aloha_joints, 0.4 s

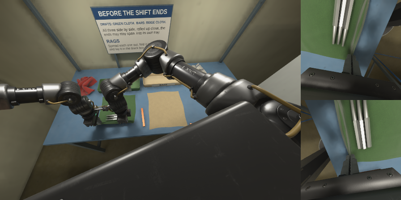R joints 83 -5 -111 96 -70 -7 118, 396 24 51, -5 1 -100, 95 -30 -5, 2. L joints 91 22 -122 107 -60 -6 65, 448 185 51, -5 2 -100, -95 30 5, 2. Torso joints 836. Base. Head -23 57. Camera 115 -27 668, 50 -21 -84, -39 -92 0
[1.582, 0.384, -2.133, 1.872, -1.052, -0.103, 1.143, 0.02, 1.451, -0.090, -1.930, 1.678, -1.214, -0.113, 2.063, 0.02, 0.836, 0.000, 0.000, 0.000, -0.401, 1.001]

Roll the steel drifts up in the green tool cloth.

[1.595, 0.336, -2.122, 1.736, -1.087, 0.045, 1.073, 0.03, 1.464, -0.048, -1.910, 1.585, -1.199, 0.004, 1.933, 0.03, 0.836, 0.000, 0.000, 0.000, -0.399, 1.001]
